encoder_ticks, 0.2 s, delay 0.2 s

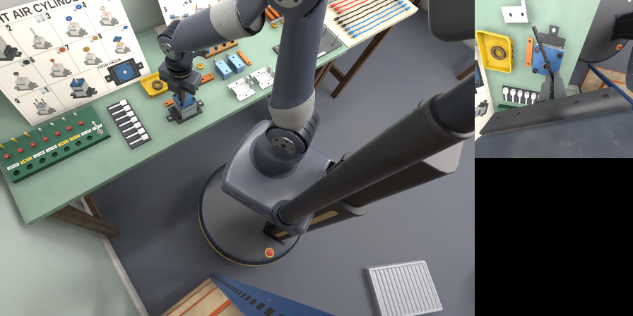R joints -3 23 110 0 47 86, 401 21 918, 1 0 -100, -99 -12 -1, 4. Torso joints 491. Base. Camera 75 399 1608, 10 -40 -91, -85 -51 13
2009,2310,3300,2047,2578,3032,4,491,0,0,2048

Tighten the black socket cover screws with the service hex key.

2007,2312,3302,2046,2575,3200,0,490,0,0,2048
